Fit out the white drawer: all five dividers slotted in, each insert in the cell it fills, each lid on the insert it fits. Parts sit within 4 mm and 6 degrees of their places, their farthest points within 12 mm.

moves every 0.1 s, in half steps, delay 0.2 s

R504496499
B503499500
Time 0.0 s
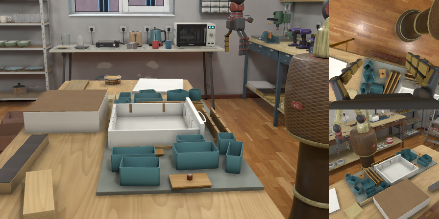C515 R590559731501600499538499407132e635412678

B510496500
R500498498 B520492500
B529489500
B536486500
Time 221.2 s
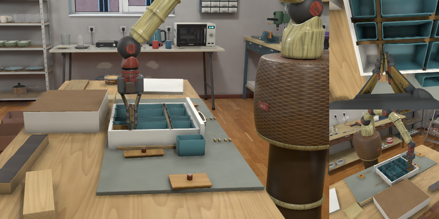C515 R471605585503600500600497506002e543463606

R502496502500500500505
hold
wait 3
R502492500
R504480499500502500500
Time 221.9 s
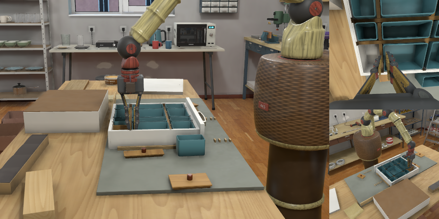C515 R471605585503600500600497506011e543463606

R510466497500508500524
R530454487500520500500
R555452475500532500500
R573460463500538502500
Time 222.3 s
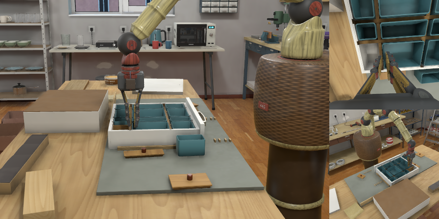C515 R473600583503600500600497499011e546458605

R585474459500540500500
R586486456500540500500
R584494457500540500500
R587502458500540500500
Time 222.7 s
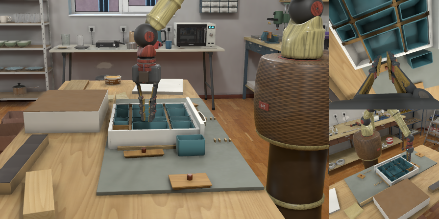C515 R489594575502600500596499471025e555447601

R585506459500538500500
R577510464500536500500
R562514470500530500500
R544518481500522498500
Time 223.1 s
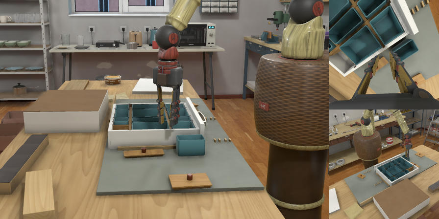C515 R506596566500600500584500446035e564442595

R523516490498514498500
R510508498498508498500
hold
hold
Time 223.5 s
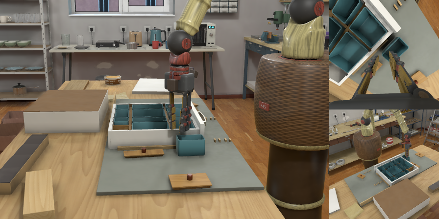C515 R512599563501600500577499437035e565443592

hold
R502506502
R502516502500502500500
R505526503
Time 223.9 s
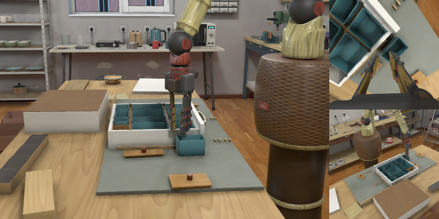C515 R512600563501600500577499437035e565444592

R502528502
R503524504
R500516502
hold
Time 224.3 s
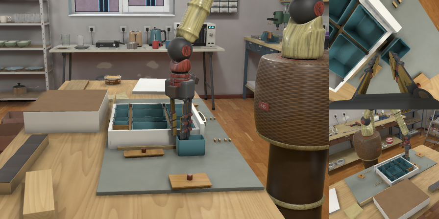C515 R512606563501600500577499436035e563448591

hold
hold
R502496502500500500465
hold
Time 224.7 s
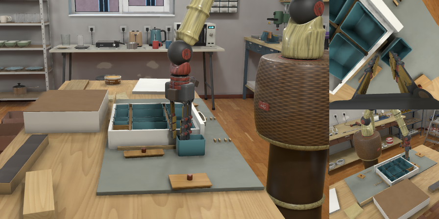C515 R512607563501600500577499436035e562449591

R500498502
hold
hold
hold
hold
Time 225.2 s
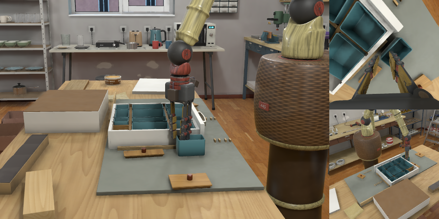C515 R512607563501600500577499436028e562449590

hold
hold
hold
hold
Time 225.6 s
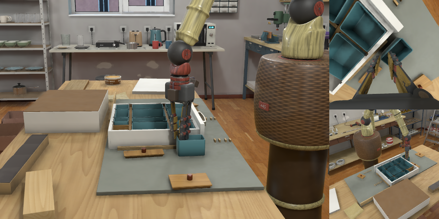C515 R512607563501600500577499436025e562449590

hold
hold
hold
R501496504
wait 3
R501482504498504500500
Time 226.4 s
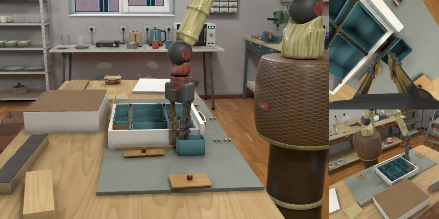C515 R512607563501600500577499436025e562449591

R501468504498510500500
R499452504500520500500
R497444507500530500500
R489438510500536500500
R484438515500540498500
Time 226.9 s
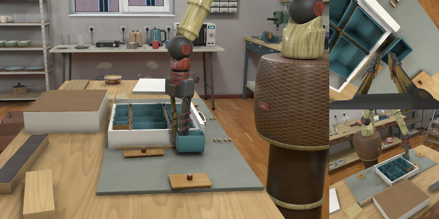C515 R512601563501600500570499428025e565443593

R474440518500540498500
R469444523500540498500
R463452526500540500500
R458460529500538500500
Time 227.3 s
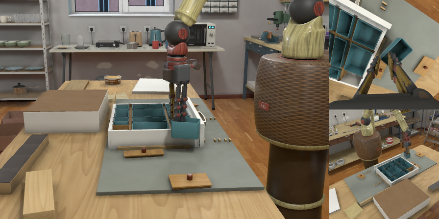C515 R508588566501600499547499412025e567436597

R452466532500538500500
R451474534500538500500
R451482536500540500500
R449486536500540500500
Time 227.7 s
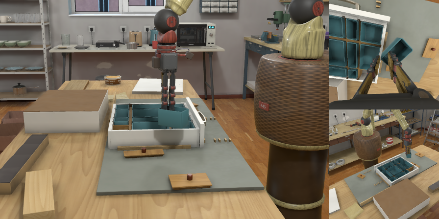C515 R498581572501600499521499402025e564435602

R449490538500540500500
R447494536500538502500
R447498536500538502500
R449502536500538502500
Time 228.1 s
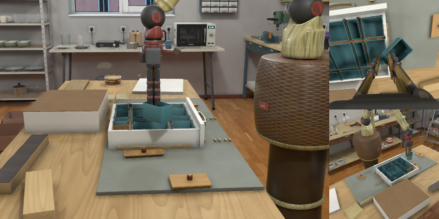C515 R488579579501600499492499400025e559438606

R449506536500540500500
R449508536500540500500
R449512534500538502500
R453516534500538502500
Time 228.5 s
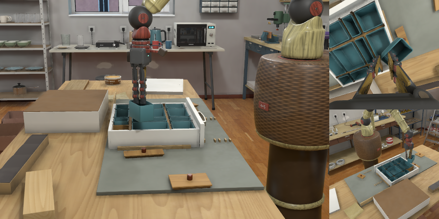C515 R476581586501600499464500407025e553444609

R458518529500536502500
R465518524500530502500
R478518517500522502500
R489512510500514500500
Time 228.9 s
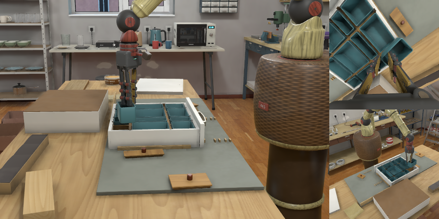C515 R466585592501600499441500419025e547451612

R498504502
R500498500498502502500
hold
hold
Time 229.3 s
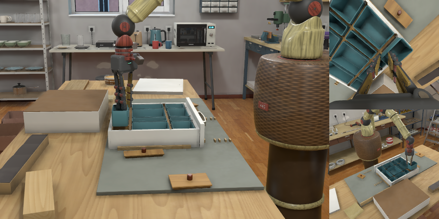C515 R464588594501600500434500425025e546453612

R502496502500500500500
hold
R502496500
hold
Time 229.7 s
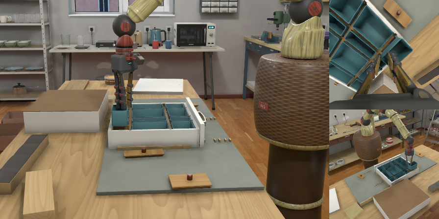C515 R464588594500600499434499425025e546453612

hold
hold
hold
hold
R504496499
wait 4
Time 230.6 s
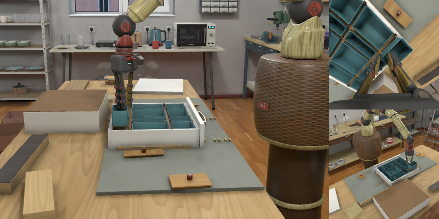C515 R464588594500600499434499425025e546453612

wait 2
R502502502
R502510502502500498500
R502520500
R500526498
R502526498
